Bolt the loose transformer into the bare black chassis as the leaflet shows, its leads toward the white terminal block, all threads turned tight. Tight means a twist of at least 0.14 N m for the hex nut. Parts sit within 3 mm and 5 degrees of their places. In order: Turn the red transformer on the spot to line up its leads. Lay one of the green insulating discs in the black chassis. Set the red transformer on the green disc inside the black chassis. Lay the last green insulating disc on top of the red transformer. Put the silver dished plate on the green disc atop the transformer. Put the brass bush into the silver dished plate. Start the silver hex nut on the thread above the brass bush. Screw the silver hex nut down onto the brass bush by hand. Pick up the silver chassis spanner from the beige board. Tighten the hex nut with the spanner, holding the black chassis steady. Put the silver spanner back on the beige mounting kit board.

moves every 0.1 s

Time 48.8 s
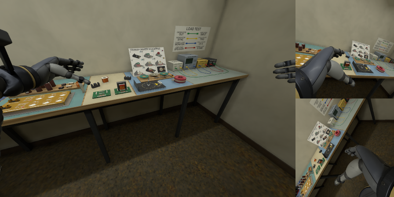C532 R591512314414532540550541576096t515488623i521606624m504606625r487607622l472604602e639556239 L438528344564544563553535422096t515512623i521394624m504394625r487393622l472396602e379583278 E501532

hold
R500499500 L500499500
R500497500e500497500 L500497500e500497500
R500493500e500494501 L500493500e500493500
R500490500e500490501 L500490500e500490499
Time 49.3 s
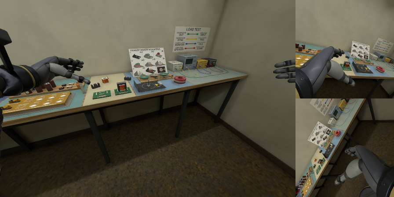C532 R591512314414532540550541576096t515488623i521606624m504606625r487607622l472604602e639556239 L438527344564544563553535422096t515512623i521394624m504394625r487393622l472396602e379583278 E501532

R500487500e500487500 L500487500e500487499
R499484500e500484500 L500484499e500484500
R499480500e500480499 L500481499e500481500
R500477500e500477498 L500478500e500478500
R500475500e500475501 L500475500e500476501
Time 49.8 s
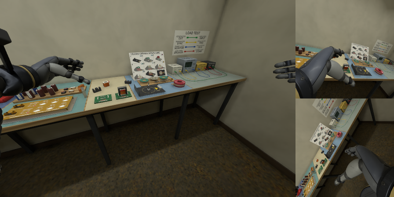C532 R591512314414532540550541576096t515488623i521606624m504606625r487607622l472604602e639557238 L438527344564544563553535422096t515512623i521394624m504394625r487393622l472396602e379584279 E501532

R500472500e499476507 L500473500e500474503
R500474500e500477505 L500475500e500476503
R500479500e500481504 L500479500e500479501
R500481500e500481501 L500480500e500481500
R500480500e500479499 L500480500e500481499
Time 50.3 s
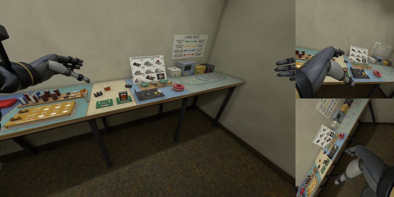C532 R591510314414532540550541576096t515488623i521606624m504606625r487607622l472604602e639556241 L438526344564544563553535422096t515512623i521394624m504394625r487393622l472396602e379582279 E501532

R500479500e500478498 L500480500e500480499
R500479500e500479500 L500479499e500479500
R500480500e500479499 L499480500e500480500
R500481500e500480498 L500481500e500481499
R500479500e500479500 L500480500e500480499
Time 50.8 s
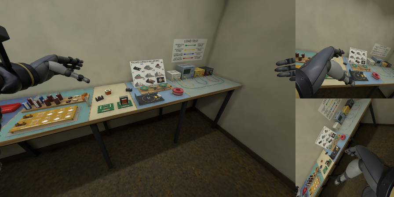C532 R591511314414532540550541576096t515488623i521606624m504606625r487607622l472604602e639556240 L438526344564544563553535422096t515512623i521394624m504394625r487393622l472396602e379583279 E501532

R500477500e500478501 L500478500e500478500
R500478500e500478499 L500479500e500479500
R499478500e500479501 L500478500e500478500
R499477500e500478501 L500477500e500477501
R500480500e500480500 L500480500e500480500
